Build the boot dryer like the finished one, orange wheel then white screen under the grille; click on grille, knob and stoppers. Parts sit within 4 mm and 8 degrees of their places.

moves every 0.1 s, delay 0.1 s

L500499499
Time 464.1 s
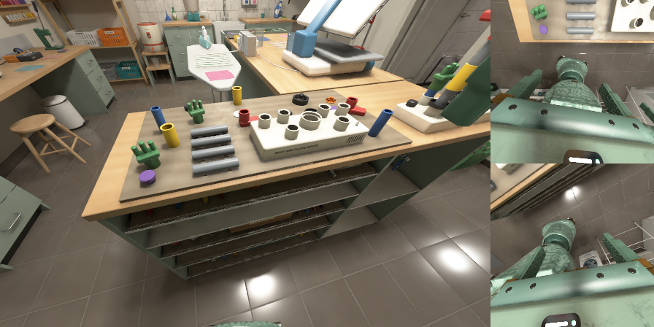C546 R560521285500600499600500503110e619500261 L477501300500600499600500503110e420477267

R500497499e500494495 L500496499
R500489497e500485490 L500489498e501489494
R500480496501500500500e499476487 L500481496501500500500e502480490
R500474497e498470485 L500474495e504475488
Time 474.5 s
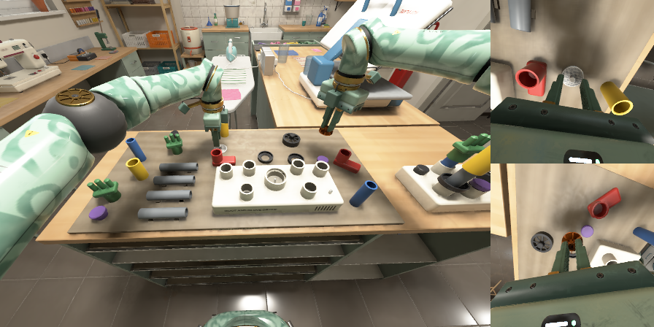C546 R559576358501600501553500415013e598517296 L474596369500600500497500600032e439536306

R452497454
R452499454
R452501455
R453502456
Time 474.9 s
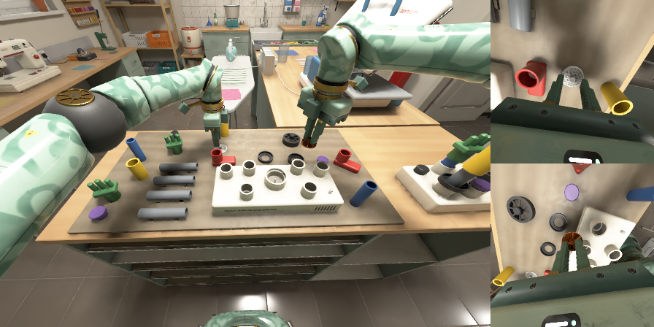C546 R540574340501600501553500415013e596515296 L474596369500600500497500600032e439536306

R456504459499499501500
R462505464
R471508472499500501500
R480508481
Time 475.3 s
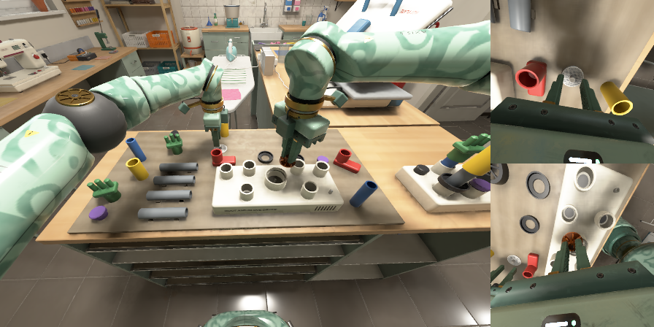C546 R523576324501600500553500415013e590515299 L474596369500600500497500600032e439536306

R489506490
hold
hold
hold
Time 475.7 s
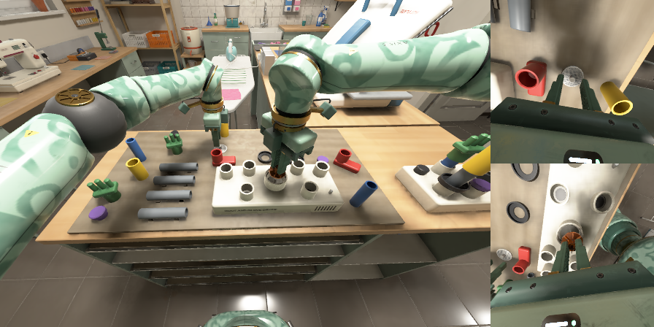C546 R519578321500600500553500415013e588516300 L474596369500600500497500600032e439536306

R500504503500500499500 L502504500499500499500
R500508505 L505509501
R501510504 L505513501500500499500
R501509501 L503514500
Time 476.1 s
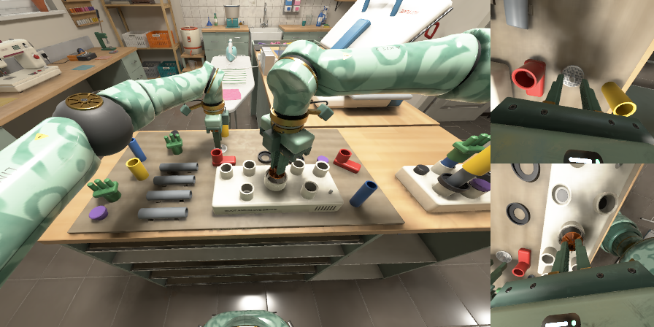C546 R519581322501600500553499415013e588518301 L475599370501600499497501600032e441538306

R500509499 L501512499
R499510499 L500509499500500500477
R500513500 L500505500
R500514500
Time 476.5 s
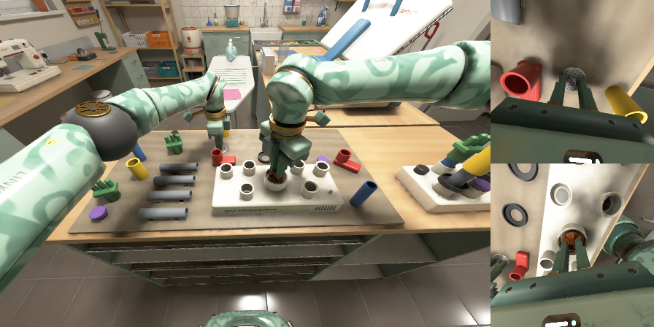C546 R519586322501600500553499415013e588520302 L475603370501600499496501600011e442541306

R500514499 L500500499500500500497
R500511499
R500506499
hold
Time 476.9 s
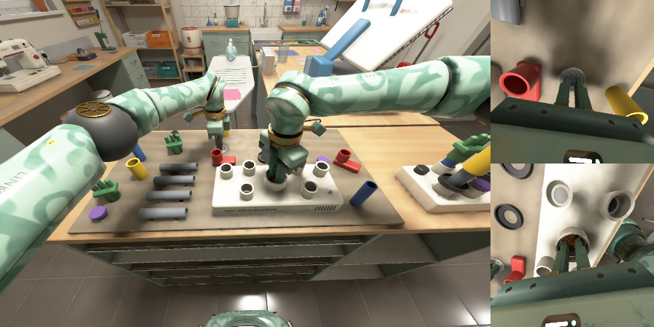C546 R519590322501600500553499415013e587523303 L475603370501600499496501600011e442540306

hold
R500499500500500500510
R500499500500500500506
hold
hold
